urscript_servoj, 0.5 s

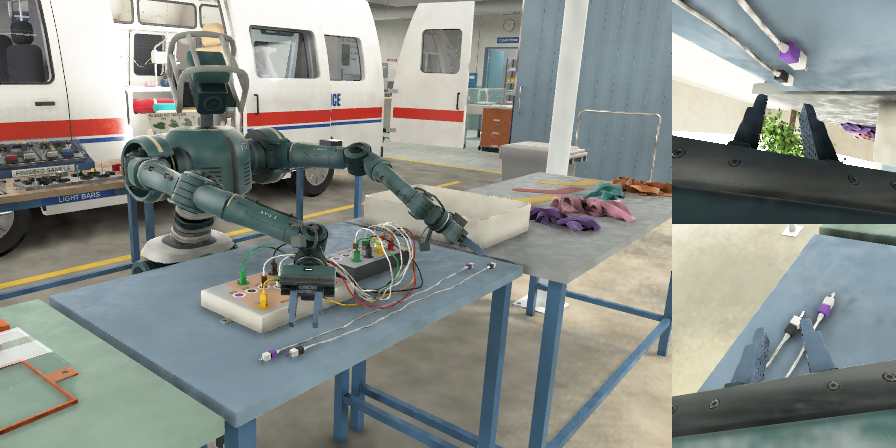R joints 90 13 -115 43 48 -72 -81, 730 -298 55, 53 -66 -54, -78 -62 0, 35. L joints 94 22 -123 46 57 -60 -89, 733 386 57, 54 60 -59, -74 68 2, 36. Torso joints 344. Base. Camera 1469 -1053 523, -64 73 -25, 75 66 2
servoj([1.5657, 0.2221, -2.0020, 0.7560, 0.8392, -1.2589, -1.4097]) # right
rq_move(174) # right
servoj([1.6450, 0.3920, -2.1496, 0.8038, 0.9977, -1.0444, -1.5484]) # left
rq_move(172) # left
set_torso([0.344])
set_base([0.000, 0.000, 0.0000])

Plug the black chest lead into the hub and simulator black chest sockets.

servoj([1.5217, 0.1906, -1.9958, 0.6479, 0.8441, -1.2236, -1.4392]) # right
servoj([1.5758, 0.3434, -2.1533, 0.6660, 0.9730, -0.9749, -1.5671]) # left
set_base([0.000, 0.000, -0.0001])
